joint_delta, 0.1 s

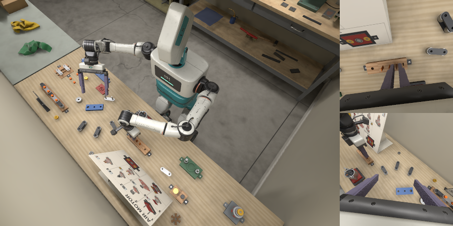R joints 72 63 -32 112 -88 97 10, 480 -272 222, 47 34 -82, 58 -81 0, 128. L joints 97 14 -89 78 -84 93 62, 502 34 59, 0 0 -100, -5 -100 0, 14. Torso joints 287. Base. Camera 700 456 1151, -38 -29 -88, -65 76 3

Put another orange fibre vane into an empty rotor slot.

L500500500500500500500486 B500500500
